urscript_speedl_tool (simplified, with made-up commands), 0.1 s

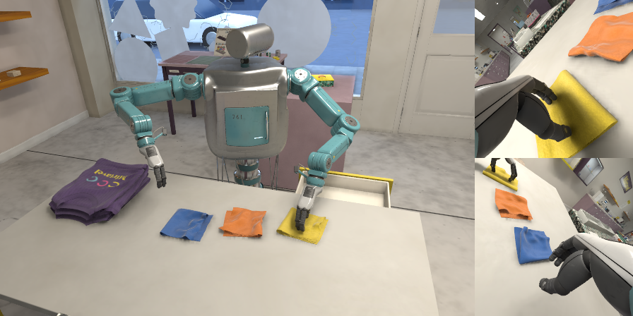R -320 681 1090, 0 100 0, 44 0 -90, 40, tips 15 19 124, 22 74 125, 4 74 125. L 208 801 973, -1 100 0, 46 1 89, 60, tips 15 -9 125, 21 -84 126, 4 -85 125. Base. Camera 1618, -2 48 88, 100 4 0

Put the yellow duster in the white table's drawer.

right: speedl(in_tool([0.000, 0.000, 0.000, 0.00, 0.00, 0.00]), a=5)
right: rq_move(149)
right: set_thumb([0.000, 0.000, 0.000])
right: set_index([0.000, 0.000, 0.000])
right: set_middle([0.000, 0.000, 0.000])
left: speedl(in_tool([-0.001, 0.064, 0.000, -0.02, 0.02, -0.10]), a=5)
left: rq_move(93)
left: set_thumb([0.000, 0.000, 0.000])
left: set_index([0.010, 0.001, -0.001])
left: set_middle([0.000, 0.000, 0.000])
set_base([0.000, 0.000, 0.00])
